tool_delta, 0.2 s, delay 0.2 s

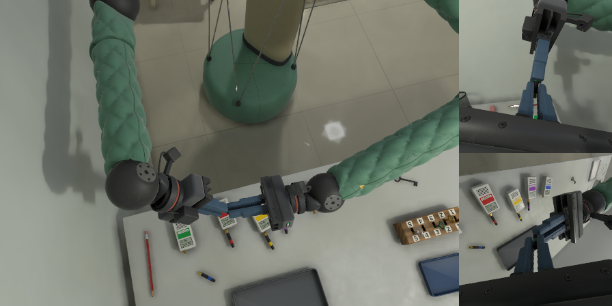R -20 678 103, 69 72 -9, 70 -63 34, 8. L 10 694 104, -98 0 -18, -17 30 94, 8. Camera 923, 0 95 32, 100 0 0

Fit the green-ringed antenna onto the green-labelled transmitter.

R500500500500500500492 L500500501501500500514
